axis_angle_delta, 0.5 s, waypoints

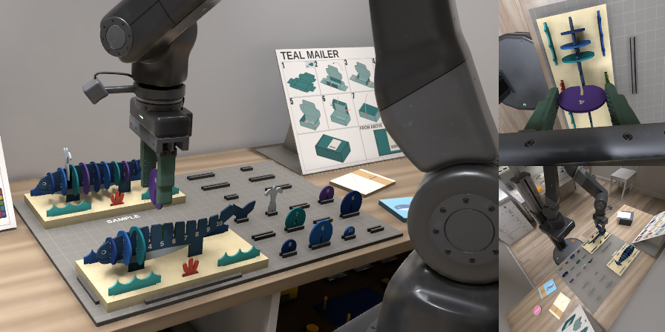R 475 96 152, 0 0 -100, 97 -26 0, 55. Base. Camera -161 562 487, 65 -67 -35, -69 -72 9

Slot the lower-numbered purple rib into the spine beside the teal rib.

position: 0.1 0.8 -2.4; rotation: 0.01 0.02 1.00 6.0; gripper: 4.9
base: 0.0 0.0 0.0
